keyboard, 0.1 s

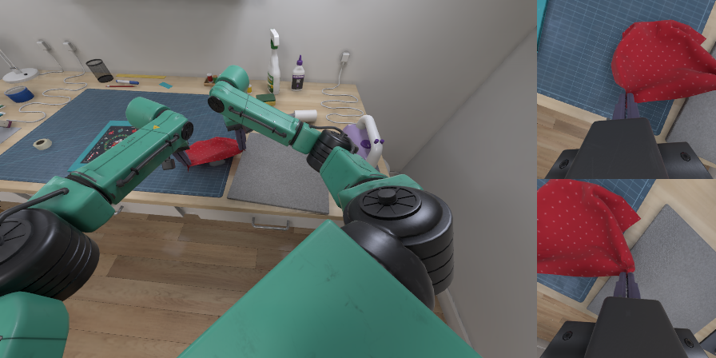R -94 458 478, -2 100 7, 93 0 38, 2. L -274 461 405, -8 96 27, 94 -2 35, 2. Camera 1404, 0 81 59, 100 0 0

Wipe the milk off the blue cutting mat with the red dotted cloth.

R> d5 f11 s14 k2 l1 z2 L> d5 f11 s13 k3 l1 z2
